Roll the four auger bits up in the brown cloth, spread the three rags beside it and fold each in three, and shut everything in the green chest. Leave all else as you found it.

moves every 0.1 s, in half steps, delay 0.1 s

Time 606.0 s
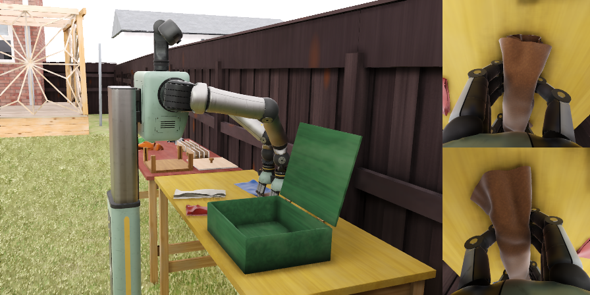C511 R575660710501600500406501466019t500476645i523511646m500513646r477513646e549541656 L564659741500600500594500534025t500528645i523487647m500485647r477485646e508542766

R495500497 L496500499
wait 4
R495502497 L496502499
hold
hold
hold
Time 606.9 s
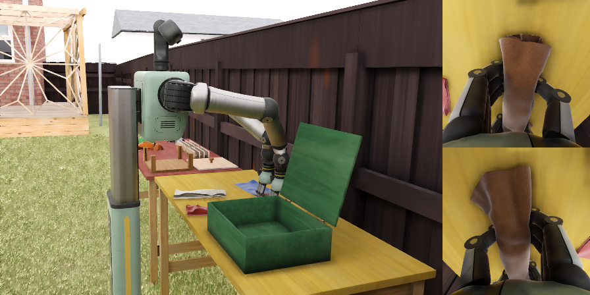C511 R575660709501600500406500466019t500476645i523511646m500513646r477513646e549541656 L564659741500600500594500534025t500528645i523487647m500485647r477485646e508542766

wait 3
R498500499
hold
Rt500504499i500499500m500499500r500499500 Lt500497500i500501500m500501500r500501500
R495500497501500502500t500508497i500496499m500496499r500497499 Lt500492498i500503499m500504499r500504499
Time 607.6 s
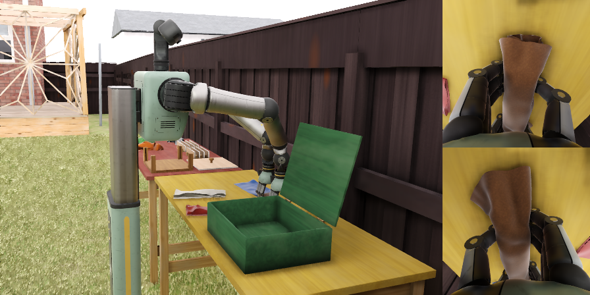C511 R575660709500600499406500466019t500476645i523511647m500513646r477513647e549541656 L564659741500600500594500534025t500528645i523487647m500485647r477485646e508542766

Rt500514495i500493498m500493498r500494498 Lt500487496i500506498m500506498r500507498
Rt500515494i500492497m500493497r500493497 L498500501t500484495i500507497m500508497r500508497
R500498500m500493498
Li500506498
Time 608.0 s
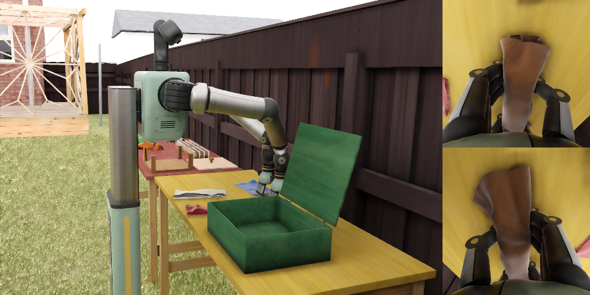C511 R574660709499600500406499466013t500480644i523510646m500511646r477510645e549541656 L564659741500600500594500534022t500525644i523489646m500486646r477486646e508542766

R498496501 L496498501
hold
L498498501500500500500r500508498
R498494499
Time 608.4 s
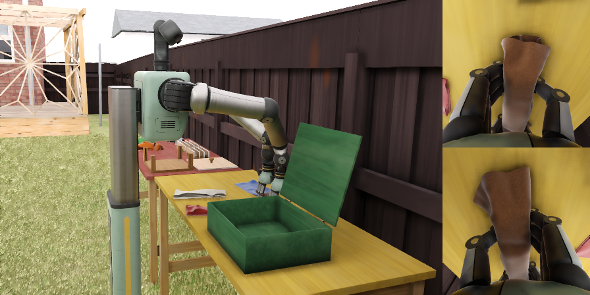C511 R574660709499600500406499466012t500481644i523509646m500510646r477510645e549541656 L564659741500600500594500534021t500525644i523490646m500486646r477486646e508542766

L496496499
R498492499 L496494499
R498488501 L496490501
R496484501t500512496 L496484501
